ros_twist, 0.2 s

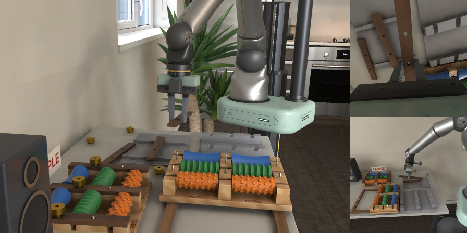R 559 43 123, 4 3 -100, -37 93 1, 25. Base. Camera 1411 676 409, -77 -58 -26, -61 80 2

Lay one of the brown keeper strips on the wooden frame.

twist: {linear: {x: 0.215, y: 0.148, z: 0.002}, angular: {x: -0.03, y: 0.09, z: 0.16}}
gripper: {position: 0.000}
cmd_vel: {linear: {x: 0.000, y: 0.000}, angular: {z: 0.00}}
